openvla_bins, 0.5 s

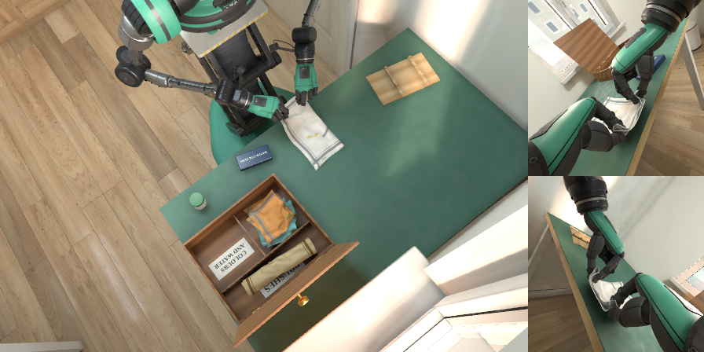R 62 -208 1510, 50 38 78, 84 0 -54, 0, tips 15 40 125, 23 51 126, 9 52 126, -10 43 56, -22 42 51. L 132 -259 1519, 12 55 83, 6 -84 54, 0, tips 16 -38 126, 25 -49 125, 8 -50 127, -10 -43 56, -22 -42 51. Base. Camera 2203, -12 -33 -93

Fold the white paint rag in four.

135 130 100 128 128 128 0 128 128 128 128 128 128 128 128 128 128 128 128 128 128 128 135 132 100 128 128 128 0 128 128 128 128 128 128 128 128 128 128 128 128 128 128 128 128 128 128
